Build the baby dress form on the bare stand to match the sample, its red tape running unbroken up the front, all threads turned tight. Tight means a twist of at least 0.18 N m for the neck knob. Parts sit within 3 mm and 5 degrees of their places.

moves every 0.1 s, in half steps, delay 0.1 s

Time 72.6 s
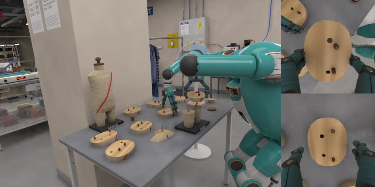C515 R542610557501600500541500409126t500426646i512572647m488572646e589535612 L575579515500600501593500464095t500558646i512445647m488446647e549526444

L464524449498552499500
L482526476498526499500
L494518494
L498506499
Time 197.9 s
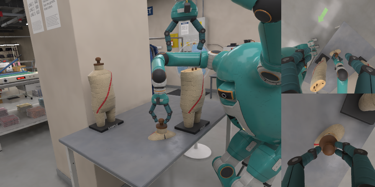C515 R519598479500600500596500472034t500473645i512525646m488525647e532525551 L536505422500600500401500516089t500554646i512448647m488447647e580482372

R501500498500386500500
R501500498500394500500e500502500
R500500500500432500500
R500500500500474500500
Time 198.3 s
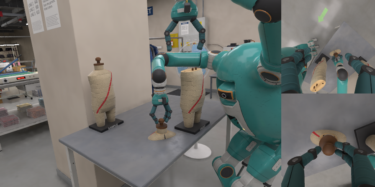C515 R519598479500600500588500548034t500473645i512525646m488525647e532525551 L536505422500600500401500516089t500554646i512448647m488447647e580482372

hold
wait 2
Rt500504500i500496500m500495500
hold
Rt500504500i500496500m500495500
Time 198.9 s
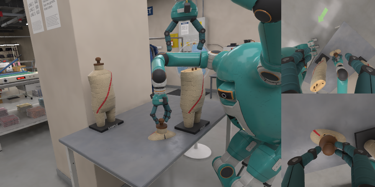C515 R519598479500600500585500552033t500474645i512525646m488525647e532525551 L536505422500600500401500516089t500554646i512448647m488447647e580482372

Rt500504500i500496500m500495500
Rt500502500i500496500m500499500
Rt500501500i500501500
Rt500506498i500496499m500495498
Rt500512495i500492497m500489496
Rt500516494i500488496m500486495
Rm500487496
